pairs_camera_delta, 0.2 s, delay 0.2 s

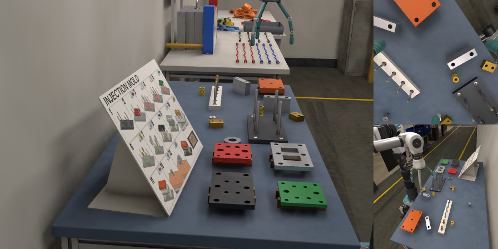R 304 -319 1769, -1 94 34, 27 33 -90, 167, tips 0 -90 200, 78 45 200, -78 45 200. Base. Camera 532, 1 -94 -33

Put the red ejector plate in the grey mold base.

position x=-28 y=+64 z=-101 rotation rx=-0.2 ry=-13.0 rz=-4.8 grip=+2 thumb thumb_x=+0 thumb_y=-1 thumb_z=+0 index index_x=+1 index_y=+1 index_z=-1 middle middle_x=-1 middle_y=+1 middle_z=-1 | base forward=+0 left=+0 turn_left=+0.0
